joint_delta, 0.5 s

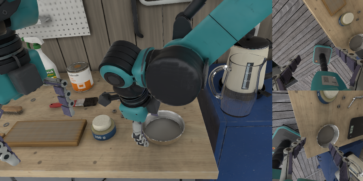R joints -25 32 139 -20 90 0, 524 -43 132, 15 -31 -94, 40 -85 34, 83. L joints 2 19 113 0 90 18, 549 194 267, 0 0 -100, 34 -94 0, 116. Torso joints 271. Camera 221 208 527, 67 -49 -56, -65 -76 -11

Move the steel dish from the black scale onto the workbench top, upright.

R492479473500503507532
